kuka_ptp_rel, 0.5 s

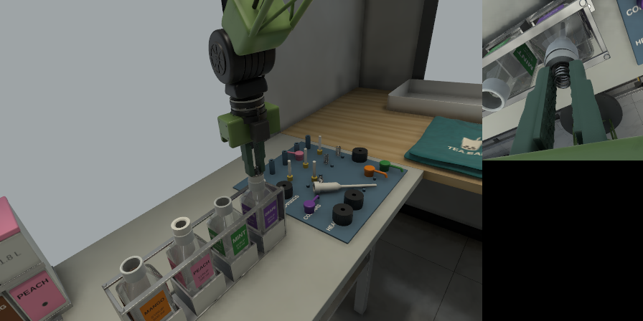R joints -3 35 95 0 50 0, 878 47 181, 0 0 -100, 5 -100 0, 15. Torso joints 543. Base. Camera 423 266 500, 80 -34 -49, -45 -89 -13

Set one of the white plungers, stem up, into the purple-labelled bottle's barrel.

PTP_REL {A1 0.52, A2 -0.21, A3 -0.61, A4 0.03, A5 0.78, A6 -0.53}
GRIP(25.1)
